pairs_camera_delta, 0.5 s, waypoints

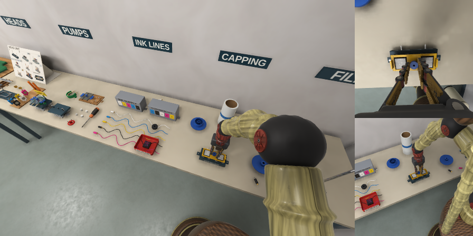R 236 222 916, 0 63 78, 95 25 -20, 23. Base. Camera 934, 0 -62 -78

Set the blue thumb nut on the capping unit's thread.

position x=+0 y=+2 z=+3 rotation rx=+0.5 ry=+1.2 rz=+1.4 grip=-4 | base forward=+0 left=+0 turn_left=+0.0
